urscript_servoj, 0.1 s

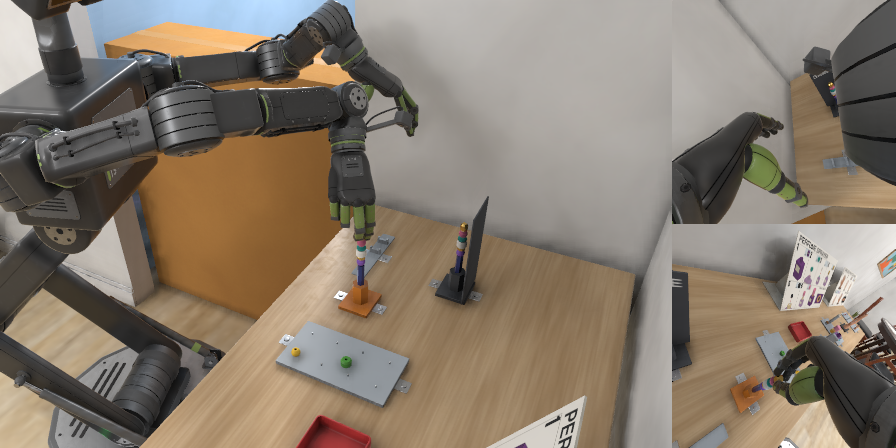R joints 112 4 -118 63 -89 101 -53, 582 -112 948, 1 -1 -100, 24 -97 2, 4, tips 16 37 125, 24 56 126, 7 56 125, -10 40 66, -21 39 60. L joints 91 23 -61 82 56 -97 48, 597 108 1046, 0 0 -100, -100 0 0, 96, tips 15 12 123, 21 -106 124, 4 -106 125, -13 -107 122, -28 -104 102. Torso joints 324. Base. Camera 660 -936 1515, -12 82 -56, 99 14 -1
servoj([1.9502, 0.0686, -2.0569, 1.0960, -1.5512, 1.7683, -0.9286]) # right
rq_move(243) # right
set_thumb([0.016, 0.037, 0.125]) # right
set_index([0.024, 0.056, 0.126]) # right
set_middle([0.007, 0.056, 0.125]) # right
set_ring([-0.010, 0.040, 0.066]) # right
set_little([-0.021, 0.039, 0.060]) # right
servoj([1.5949, 0.4062, -1.0591, 1.4313, 0.9737, -1.6922, 0.8385]) # left
rq_move(0) # left
set_thumb([0.015, 0.012, 0.123]) # left
set_index([0.021, -0.106, 0.124]) # left
set_middle([0.004, -0.106, 0.125]) # left
set_ring([-0.013, -0.107, 0.122]) # left
set_little([-0.028, -0.104, 0.102]) # left
set_torso([0.324])
set_base([0.000, 0.000, 0.0000])

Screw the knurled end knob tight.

servoj([2.0150, 0.2319, -2.0430, 1.3941, -1.6981, 1.5339, -1.2110]) # right
rq_move(255) # right
set_thumb([0.019, 0.054, 0.119]) # right
set_index([0.021, 0.045, 0.121]) # right
set_middle([0.007, 0.052, 0.123]) # right
set_base([0.000, 0.000, 0.0002])
